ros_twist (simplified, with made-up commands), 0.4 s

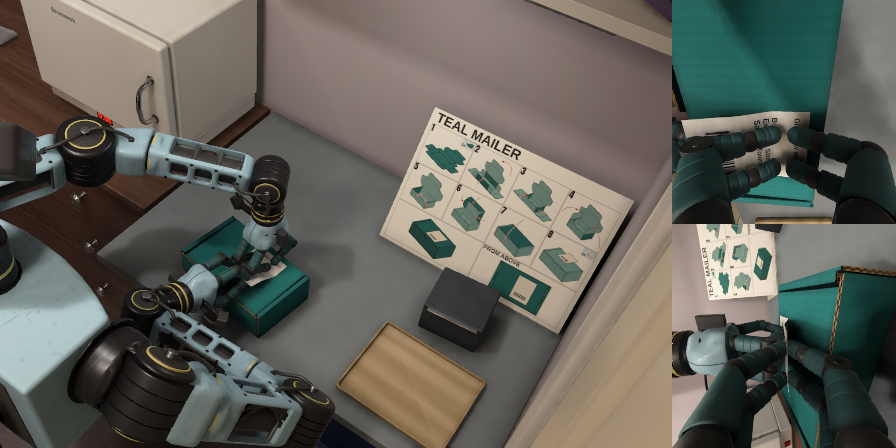R 424 -85 98, 93 -15 -33, -33 4 -94, 0, tips 18 -2 130, 19 8 131, -19 10 131, -19 -2 129. L 492 -93 65, -5 0 -100, 99 -15 -5, 4, tips 18 10 109, 19 -10 109, -19 -10 110, -19 10 109. Base. Camera -191 -603 1139, 59 32 -74, 55 -83 9

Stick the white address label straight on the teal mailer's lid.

right_twist: {linear: {x: 0.000, y: 0.000, z: 0.000}, angular: {x: 0.00, y: 0.00, z: 0.00}}
right_gripper: {position: 0.030}
right_thumb: {thumb_x: 0.000, thumb_y: -0.051, thumb_z: 0.003}
right_index: {index_x: 0.000, index_y: 0.041, index_z: 0.000}
right_middle: {middle_x: 0.000, middle_y: 0.037, middle_z: 0.000}
right_ring: {ring_x: 0.000, ring_y: -0.050, ring_z: 0.003}
left_twist: {linear: {x: 0.000, y: 0.000, z: 0.000}, angular: {x: 0.00, y: 0.00, z: 0.00}}
left_gripper: {position: 0.003}
left_thumb: {thumb_x: 0.000, thumb_y: 0.000, thumb_z: 0.000}
left_index: {index_x: 0.000, index_y: 0.000, index_z: 0.000}
left_middle: {middle_x: 0.000, middle_y: 0.000, middle_z: 0.000}
left_ring: {ring_x: 0.000, ring_y: 0.000, ring_z: 0.000}
cmd_vel: {linear: {x: 0.000, y: 0.000}, angular: {z: 0.000}}
